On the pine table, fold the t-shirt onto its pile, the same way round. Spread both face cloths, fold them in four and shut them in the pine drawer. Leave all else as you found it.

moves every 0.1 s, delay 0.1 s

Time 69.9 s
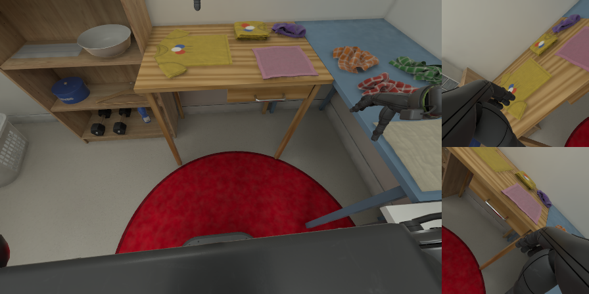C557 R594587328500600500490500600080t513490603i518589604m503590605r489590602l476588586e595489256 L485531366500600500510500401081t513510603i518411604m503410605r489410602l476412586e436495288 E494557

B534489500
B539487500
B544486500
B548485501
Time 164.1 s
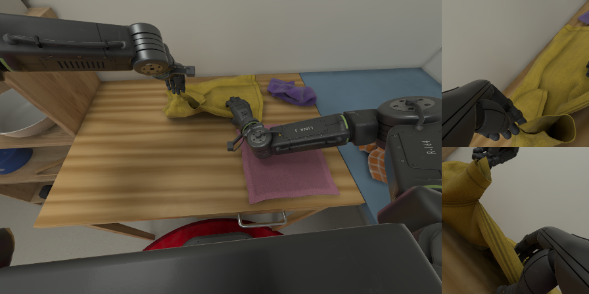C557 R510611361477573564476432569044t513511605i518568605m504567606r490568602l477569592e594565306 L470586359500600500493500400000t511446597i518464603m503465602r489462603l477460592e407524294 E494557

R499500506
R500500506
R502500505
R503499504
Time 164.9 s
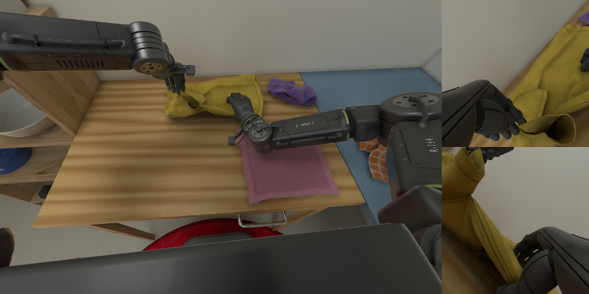C558 R508611363478573564477432570044t513511605i518568605m504567606r490568602l477569592e591564304 L468587358501600500493500400000t511446597i518464603m503465602r489462603l477460592e404524293 E494557

R507498501
R507498501
R507499501
R507499501
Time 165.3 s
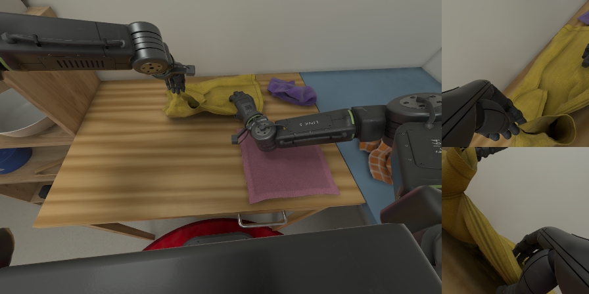C558 R511610363478573564477432570044t513511605i518568605m504567606r490568602l477569592e593563302 L468587358501600500493500400000t511446597i518464603m503465602r489462603l477460592e404524293 E494557

R507499500
R507498500
R507499500e504494498
R507499501
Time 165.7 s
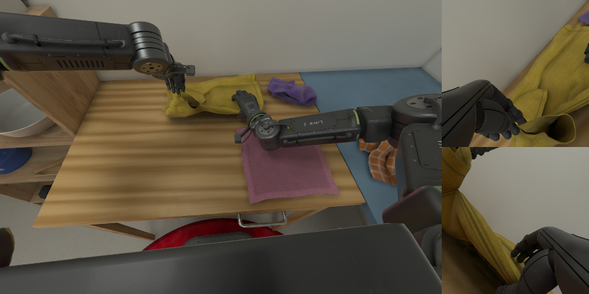C558 R513609364478573564477432570044t513511605i518568605m504567606r490568602l477569592e595562301 L468587358501600500493500400000t511446597i518464603m503465602r489462603l477460592e404524293 E494557

R507499501
R507499501
R507498501
R507499500
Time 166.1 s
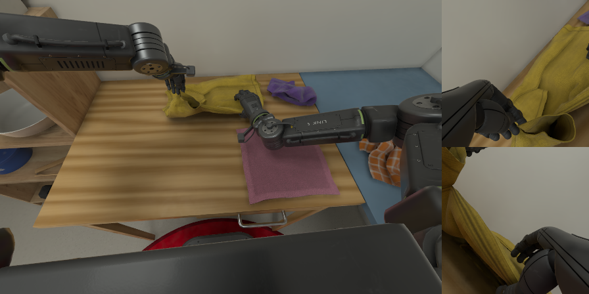C557 R518609366477573564476432569044t513511605i518568605m504567606r490568602l477569592e599561303 L470586359501600500493500400000t511446597i518464603m503465602r489462603l477460592e407524294 E494557

R507499500
R507499500
R508499501
R508499501
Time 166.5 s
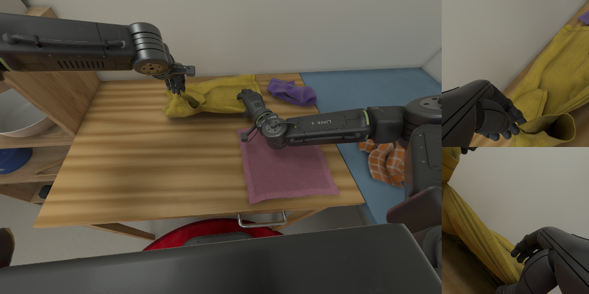C558 R518609364478573564476432570044t513511605i518568605m504567606r490568602l477569592e598561299 L468587358501600500493500400000t511446597i518464603m503465602r489462603l477460592e404525293 E494557

R507499500
R505500499
R503500499
hold
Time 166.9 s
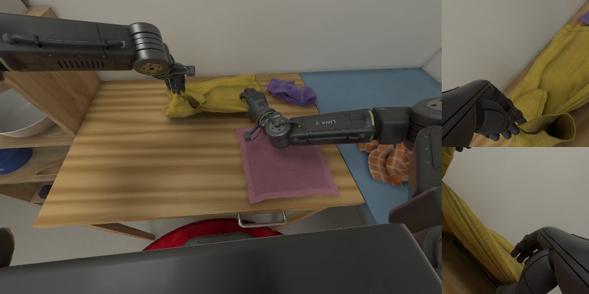C558 R520608365478573564477432570044t513511605i518568605m504567606r490568602l477569592e600560297 L468587358500600500493500400000t511446597i518464603m503465602r489462603l477460592e404525293 E494557

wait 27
R501501499t500505500i500496500m500496500r500496500l500496500
R501501498t500506500i500495500m500495500r500495500l500495500
R502501497i500495500m500495500r500495500l500495500
Rt500505500i500495500m500494500r500495500l500495500
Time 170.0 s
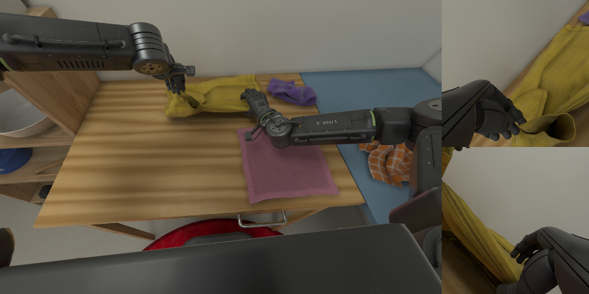C558 R520608365478573564477432570038t513514605i518565605m504564606r490565602l476566592e600560297 L468587358501600500493500400000t511446597i518464603m503465602r489462603l477460592e404525293 E494557

R502501497t500505500i500495500m500494500r500495500l500495500
R502501497501501500500t500505500i500495500m500494500r500495500l500495500
R502501497t500505500i500495500m500494500r500495500l501495500
R501500497t500506500i500495500m500494500r500495500l501495500
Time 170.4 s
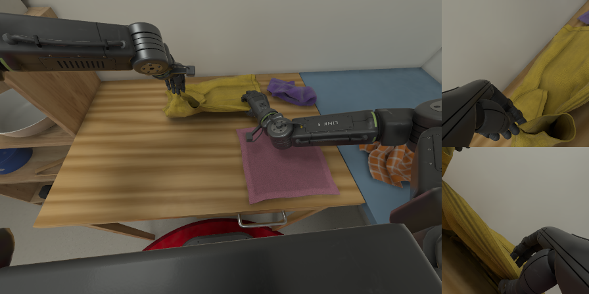C557 R524608366477573564476432569026t513520605i518559605m504558606r490559602l476560592e604560299 L470586359500600500493500400000t511446597i518464603m503465602r489462603l477460592e407524294 E494557

R501500497i500494500m500494500r500494500l500495500
R502501497t499506500i500494500m500494500r500494500l500495500
R502501497t499506500i500494500m500494500r500494500l500495500
R502501497500501500500t500506500i500494500m500494500r500494500l500495500
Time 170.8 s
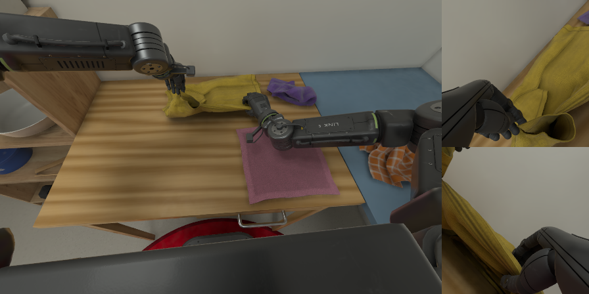C557 R524608365478573565477432569015t513525605i518553606m504551606r490554602l477555592e604560299 L470586359500600500493500400000t511446597i518464603m503465602r489462603l477460592e407524294 E494557

R502501497t500506500i500494500m500494500r500494500l500495500
R502501497t500507499i500494499m500494499r500494500l500495500
R502501497t500507499i500493499m500493499r500494500l500495500
R502501497t500508499i500494499m500493499r500494500l500495500
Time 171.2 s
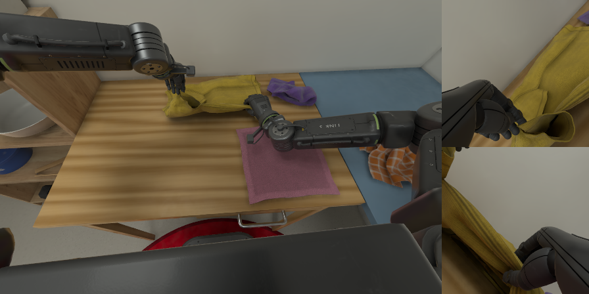C557 R525608365478573565477432569002t513531605i518547606m504545606r490547603l477549592e605560298 L470586359500600500493500400000t511446597i518464603m503465602r489462603l477460592e407524294 E494557

R502501497t500504499i500494499r500494499l500495500
R502501497500501500500t500506498i500496499m500496498l500494500
Rt502522492i498489496m501492496
Rt504537483i497483492m501489493
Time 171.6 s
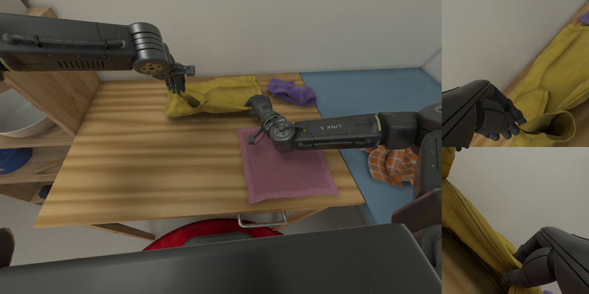C557 R526608364479573565477432569001t513529606i518543606m503542607r490539602l476542592e605560298 L470586359500600500493500400000t511446597i518464603m503465602r489462603l477460592e407524294 E494557

Rt506545473i497477488m501486491
Rm501485491
hold
hold
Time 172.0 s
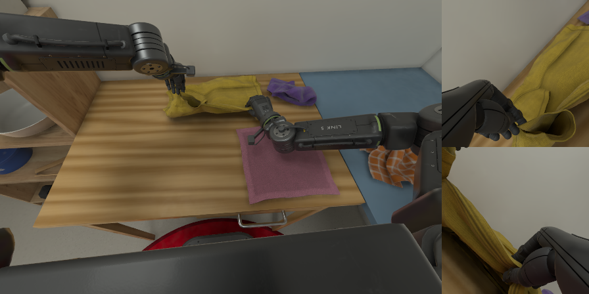C557 R526608364479573565478432570000t513531606i518543606m504544607r490538602l476540592e605561298 L470586359500600500493500400000t511446597i518464603m503465602r489462603l477460592e407524294 E494557

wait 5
R500499499499500499500 L499501500
R500498500498500499500e499491503 L499501501
R500496501496501499500 L499501503500499500500
R499495502495501498500 L499501504
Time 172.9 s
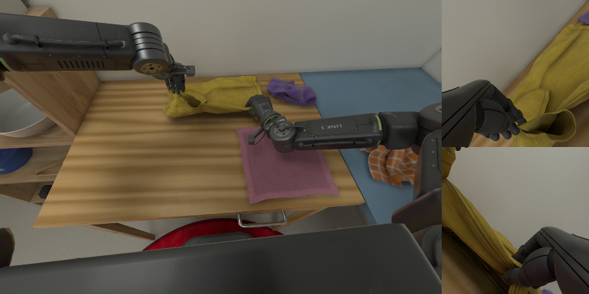C558 R523608362480574565478432570000t512532606i518543606m502544607r490538602l476540592e602560295 L468587358500600500493500400000t511446597i518464603m503465602r489462603l477460592e404525293 E494557

R500493502493502497500 L498501506
R500492503492502497500 L498501508500499500500
R500491503491503497500 L498502509
R499492504490503497500 L499503509500499500500
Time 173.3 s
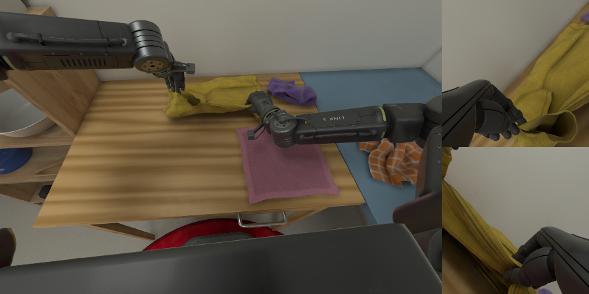C558 R523606363483578560478438575000t512532606i518543606m502544607r490538602l476540592e602556296 L467587360500600500494500400000t511446597i518464603m503465602r489462603l477460592e405525294 E494557

R499492504490503497500 L499503509500499500500
R500493504490502497500 L498503509
R500494504490502497500 L498503510500498500500
R500495505490502497500 L498503510
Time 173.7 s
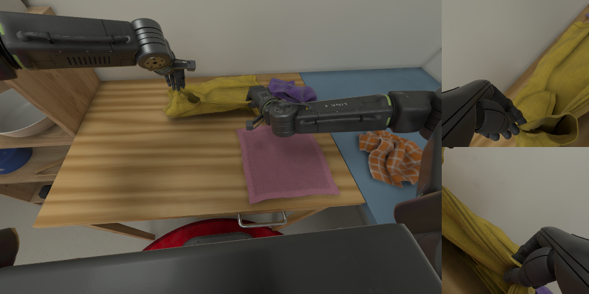C558 R523604364487584552479446582000t512532606i518543606m502544607r490538602l476540592e601552298 L467588363500600500495500400000t511446597i518464603m503465602r489462603l477460592e406526295 E494557

R499497506490502497500 L499504510e508500505
R499498506490502497500 L498504511501499500500
R499499505490502498500 L498505511
R499498505490502498500 L498506511501499501500
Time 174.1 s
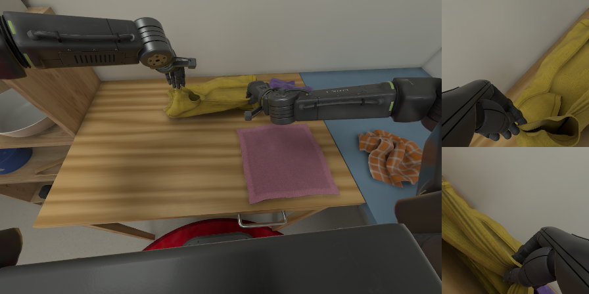C558 R524603366491591541479458588000t512532606i518543606m502544607r490538602l476540592e599547299 L466589367500600500496500400000t511446597i518464603m503465602r489462603l477460592e408527297 E494557

R499498506490502498500 L498506511500499500500
R500498507490502497500e487483508 L499507511500498500500
R500499507490502497500 L498507511
R499499507490502498500 L498508511
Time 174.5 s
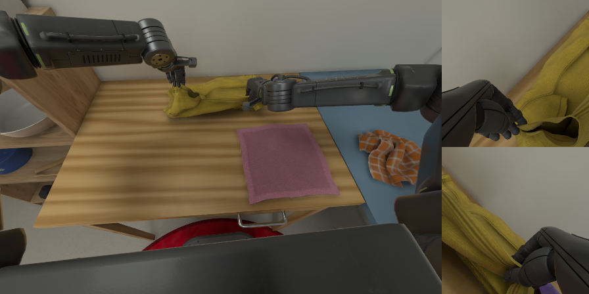C557 R526602369493595530479469593000t512532606i518543606m502544607r490538602l476540592e599543304 L468590373500600500499500400000t511446597i518464603m503465602r489462603l477460592e413528299 E494557

R499499507490503498500 L498509512501499500500
R499499507490503498500 L498509512
R499499507491502498500 L499508511
R499499506492501498500 L499508509500499500500
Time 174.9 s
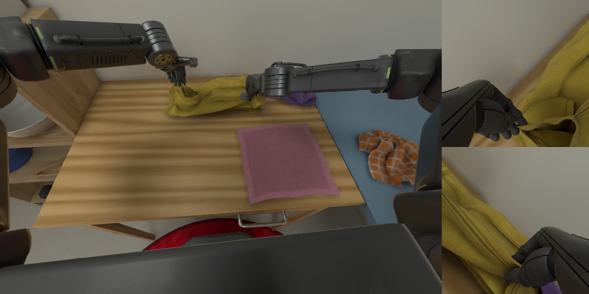C557 R526602372496598519481481596000t512532606i518543606m502543607r490538602l476540592e595539306 L468593377500600500500500400000t511446597i518464603m503465602r489462603l477460592e416531301 E494557

R499500505494501499500 L499506507
R500500503495501499500 L499505505
R500500501
hold
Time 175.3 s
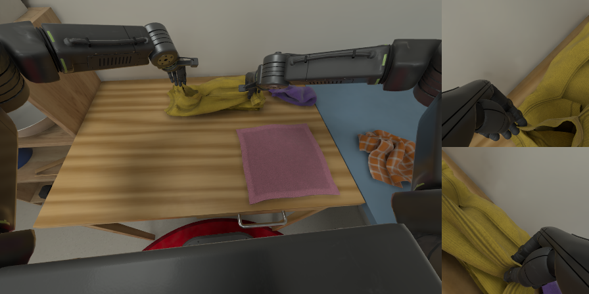C557 R526602373498599511483489598000t512532606i518543606m502543607r490538602l476540592e592537308 L468595380500600500501500400000t511446597i518464603m503465602r489462603l477460592e417533302 E494557

hold
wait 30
L500501500
R500501500499500500500 L500502502500499500500
L499504504
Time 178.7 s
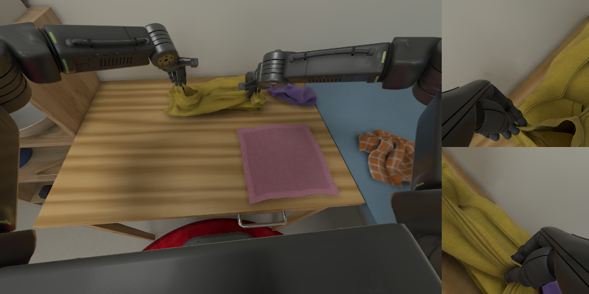C557 R526602374499600510483490598000t512532606i518543606m502543607r490538602l476540592e592536308 L468595380500600500501500400000t511446597i518464603m503465602r489462603l477460592e418533302 E494557

R499502501498501500500 L499506506
R499503501498501500500 L499508508
R500503501497501499500 L499509509501499500500
R500503501497501499500 L498510510
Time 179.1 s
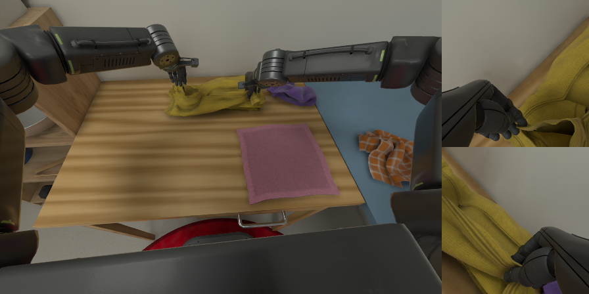C557 R526602374499600508483492598000t512532606i518543606m502543607r490538602l476540592e591536309 L467597383500600500502500400000t511446597i518464603m503465602r489462603l477460592e419534303 E494557

R500503500497501499500 L498510510
R500503500497501500500 L498510510500499500500
R500503500498501500500 L499511509
R500503500498501500500 L499511509500499500500
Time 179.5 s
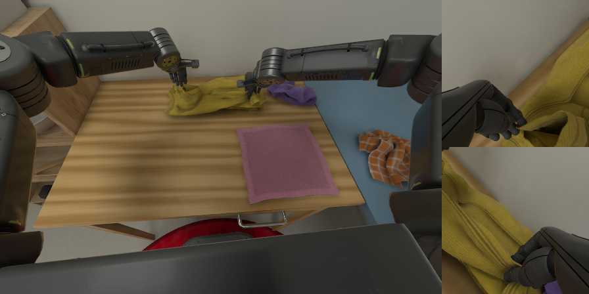C557 R526603374499600504485496599000t512532606i518543606m502543607r490538602l476540592e590536309 L467600386500600500503500400000t511446597i518464603m503465602r489462603l477460592e422537305 E494557

R499504500 L499511509
R499504500498501499500 L499512509501499500500
R500504500 L499512509
R500503500 L499511508
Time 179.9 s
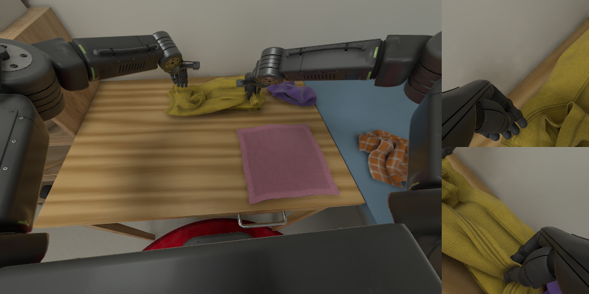C557 R526604375499600503485497599000t512532606i518543606m502543607r490538602l476540592e589537310 L467603389500600500503500400000t511446597i518464603m503465602r489462603l477460592e424541306 E494557

R500503499499500500500 L499509506500499500500
R500503499499500500500e495497502 L499507504t503509505i500499501m500495502r500496500l500496500
L499506502t502512505i500496502e508502503
L499504501t501514505i500497501m500494502
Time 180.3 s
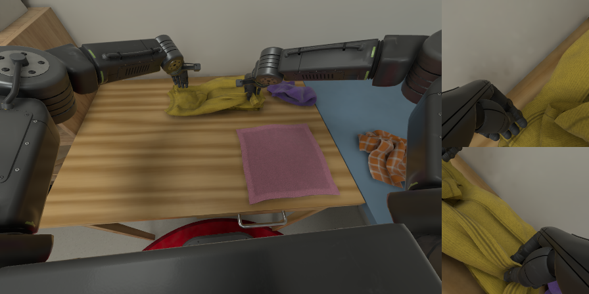C557 R526605375500600501486499599000t512532606i518543606m502543607r490538602l476540592e588537310 L466606392500600500505500400000t511447598i518462604m503465602r489462602l477459592e427544307 E494557

Lt500516506i500498500m499493503
Lt499514507i501500499
Lt499512507i501499498
Lt499513506
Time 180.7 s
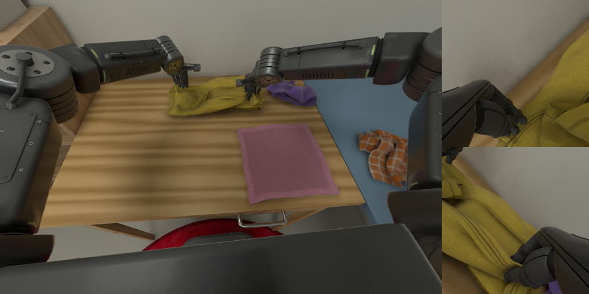C558 R524605373500600501487499599000t512532606i518543606m502543607r490538602l476540592e585536307 L464608391500600500504500400000t511450599i519459605m504466601r489458603l477456592e425544306 E494557

Lt499515505i501498498m498492504
Lt498515505m498493503
Lt498514504i501497500
Lt498509504i501499500m499495502
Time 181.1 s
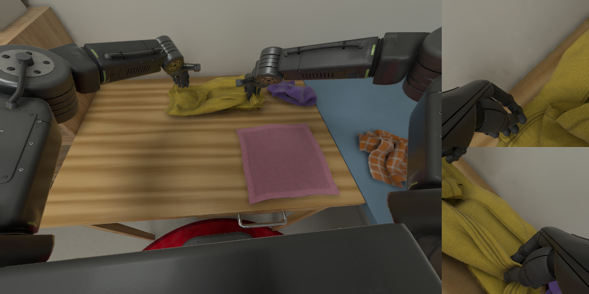C558 R524605373500600501487499599000t512532606i518543606m502543607r490538602l476540592e585536307 L464608391500600500504500400000t512452601i520460602m503463602r489458603l477456592e425544306 E494557

Lt497511504i501498501m499495502
Lt497509503i502499501
Rt507542474 Lt497511503i501498501
R499501500t505534482i498484492m502490494r499504501l499504501 Li501498501m500495502
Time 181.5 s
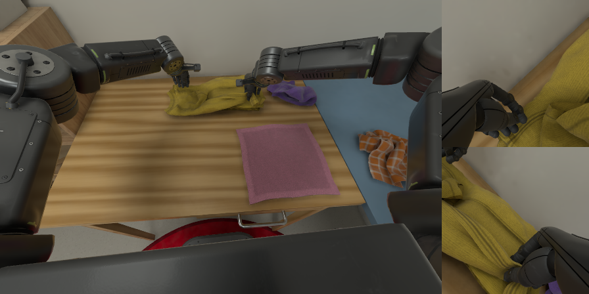C558 R523605373500600501487499599000t512532606i518543606m502543607r490538602l476540592e585536307 L464608391500600500504500400000t512451601i521460602m503462602r489458603l477456592e425544306 E494557

R499501501t502511495i499501499m501506499r499513502l498514501
R499501502t501489499i500516500m500515499r499521501l499519501 Lt497508503i501499500m500496502
R499501503t500483499i499517500m499517498r500519500l501518500
R500501503t500478499i500517498l502511499 Li501499500
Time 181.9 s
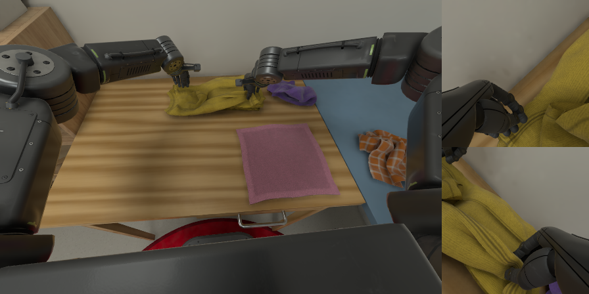C558 R523606374500600500487500599007t513532604i518551606m504552606r489553603l475554593e585537308 L464608391500600500504500400000t513452601i521459602m503462601r489458603l477456592e425544306 E494557

R500501503t500488500i500508499r501506499l501506499
R500501503t500496500l501504499 Lt496508503
R499500503t500501501i500499501 Lt496509503i501499501
R499500503
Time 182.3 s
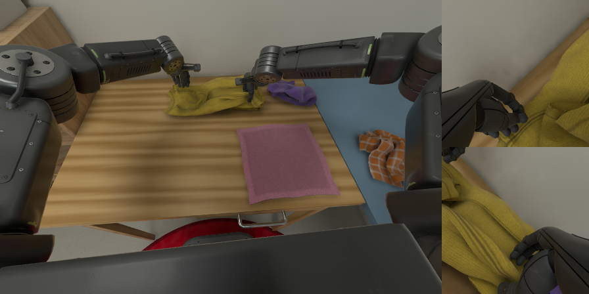C558 R523606375500600500487500599034t513515604i518563605m504562605r489561602l476562592e584537308 L464608391500600500504500400000t513452602i521459602m503462601r489458603l477456592e425544306 E494557

R499500503 Lt495510503
R499501503499500500500 Li500498501
R499501502
Lt495510503
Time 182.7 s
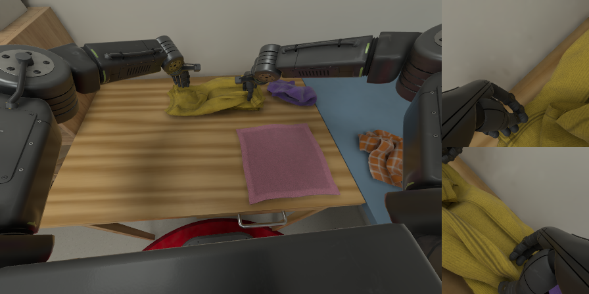C558 R523606376500600500487500599032t513517605i518562606m504562605r490562602l477564592e583537309 L464608391500600500504500400000t513453602i522459603m504462601r489458603l477456592e425544306 E494557

R500501500
Lm500496502
hold
hold
Li501499500
hold
Lm499496502
Li501499501
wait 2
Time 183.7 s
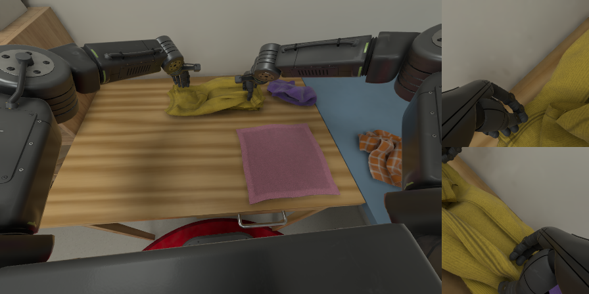C558 R523606377500600499487501599032t513517605i518561606m504562605r490562602l477564592e583537309 L464608391500600500504500400000t513454602i522458603m503462601r489458603l477456592e425544306 E494557

hold
Li500499500
hold
Lm500496502
hold
hold
hold
hold
hold
hold
hold
hold
Lt494508502
hold
hold
hold
hold
hold
hold
Li501499500
hold
hold
hold
hold
hold
hold
hold
hold
hold
hold
hold
hold
hold
hold
Li500500501
hold
Lt495508502
Li500499500
Lt495508502
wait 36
R500500498 L500499498t494508502i501500500m500497501
R501499497 L499498498t494513503i501497500m499491503r500494501l498495501
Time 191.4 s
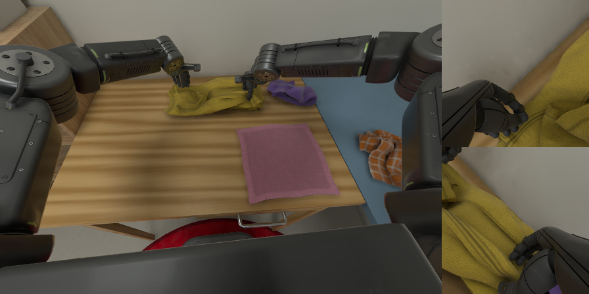C558 R523606377500600499487501599032t513517605i518561606m504562605r490562602l477564592e583537309 L464608391500600500504500400000t513455603i523458603m504461602r489458603l477456592e425544306 E494557

R503499496501500500500 L499496497t495523504i501482503m499479504r499484501l497485502
R505499495 L498495496t494538503i500470501m499470503r500474501l498476501
R506499495 L497493496500501501500t496532502i499473501m499471501r500475499l500478500
R508498495 L496492495t499523499i498482499m501482499l503484498
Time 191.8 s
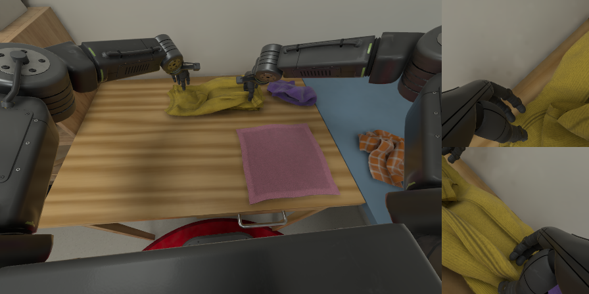C558 R524606376500600500487500599032t513517605i518561606m504562605r490562602l477564592e584537308 L464607391500600500504500400017t509474606i524443606m503444605r489444604l474443594e424543306 E494557

R509498496 L495492495t501511499i498493500r501491498l502491498
R510498498 L494493495t502505499i497498500
R510499499 L494493495t502501499i497500500m500499501
R511499500 L494493495t502500499m500500501
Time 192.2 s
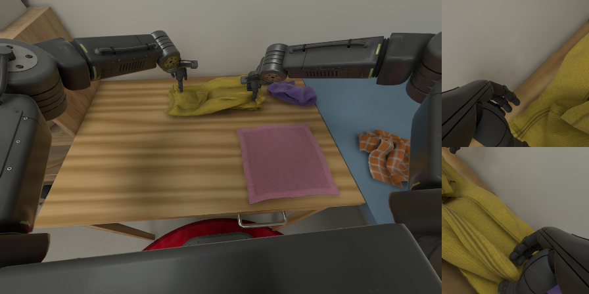C558 R527605375500600500487500599032t513517605i518561606m504562605r490562602l477564592e586537307 L462604390499600500503500400057t509496606i521426605m504426604r490427602l477426592e422541305 E494557

R511500500 L493493495t502500499
R511500500 L493494495i499500500
R509500501 L493495495t501500500
R507500502 L493496494
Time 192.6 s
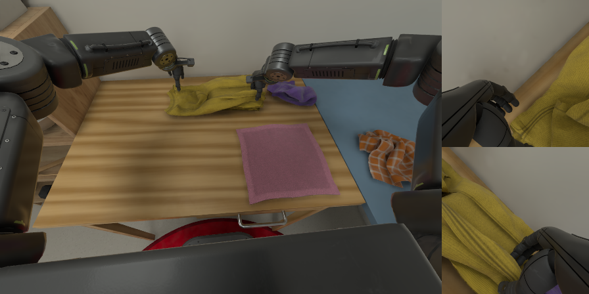C558 R531604375500600500487500599032t513517605i518561606m504562605r490562602l477564592e589537305 L460601389499600500503500400056t511495605i519426605m503426605r490426602l477425592e419540304 E494557

R506500505 L493496493
R505500507 L492496493t501499499i499501500
R504500510 L493497493
R503501511 L492497493
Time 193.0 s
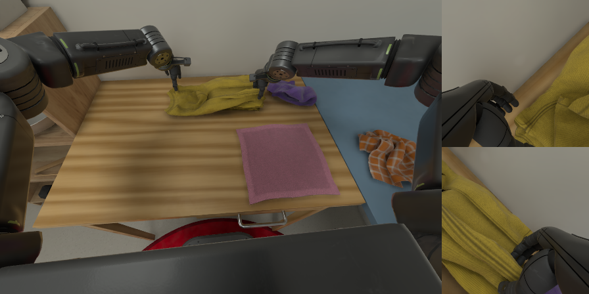C558 R533604377500600500487500599032t513517605i518561606m504562605r490562602l477564592e590537305 L458600387499600500503500400055t512495604i518427605m503426605r490426602l477425592e417538303 E494557

R501501511 L493498493t501500500
R500500510e491498505 L493498493
R500500509 L493499494
R500500509 L494499494
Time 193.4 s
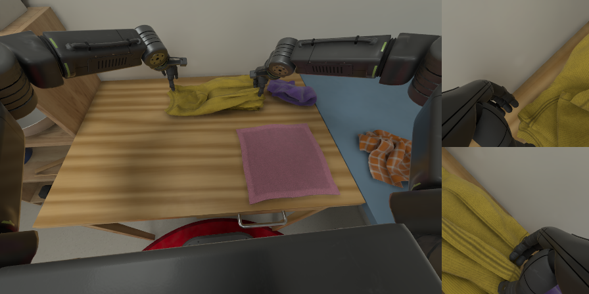C558 R533604381500600500487500599032t513517605i518561606m504562605r490562602l477564592e588538306 L455599385499600500503500400055t513494604i518427605m503426605r490426602l477425592e414537302 E494557

R500501510 L494499494
R499501510 L494499494
R499502509 L495499495
R499502507 L496500496
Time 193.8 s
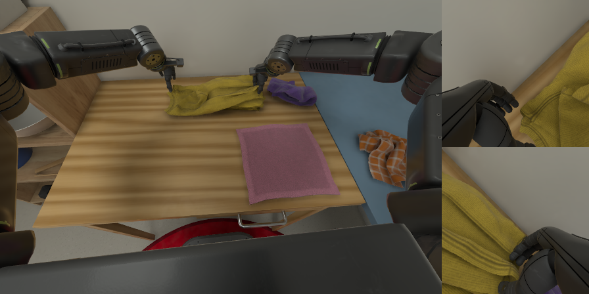C558 R534604385500600500487500599032t513517605i518561606m504562605r490562602l477564592e586538307 L453599384499600500503500400055t513494604i518427605m503426605r490426602l477425592e411537300 E494557

R499502505 L497500496
R500501504
hold
hold
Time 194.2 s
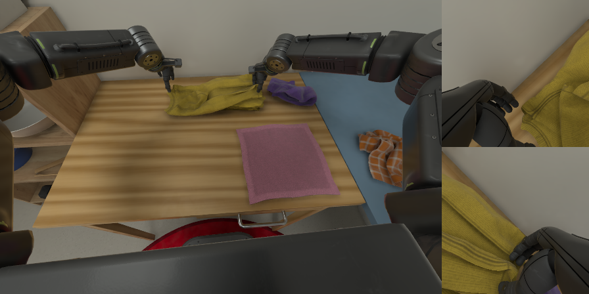C558 R533605387500600500487500599032t513517605i518561606m504562605r490562602l477564592e584539308 L452598383499600500503500400055t513494604i518427605m503426605r490426602l477425592e410536300 E494557

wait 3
R499500499501501500500
R499500499502500500500
R499501498504500500500
R499501498506500501500
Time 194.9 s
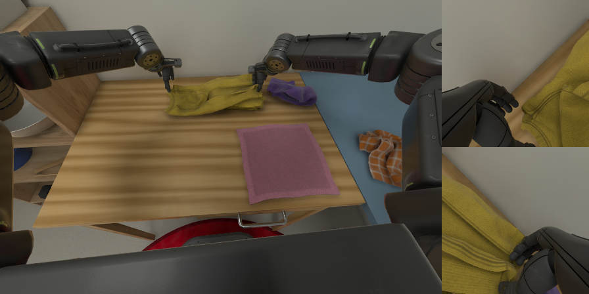C558 R533605387500600501487499599032t513517605i518561606m504562605r490562602l477564592e584539308 L452598383499600500503500400055t513494604i518427605m503426605r490426602l477425592e410536300 E494557

R499502497508500501500
R498502497510500501500
R498502497511500501500
R498502497512500502500e507505497
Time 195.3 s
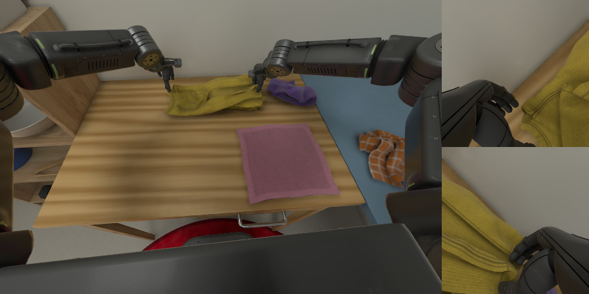C558 R533605387499600509487491599032t513517605i518561606m504562605r490562602l477564592e586540307 L452598383499600500503500400055t513494604i518427605m503426605r490426602l477425592e410536300 E494557

R498502496511500502500
R498502495510500502500
R499501494507500501500
R499501493t500500499
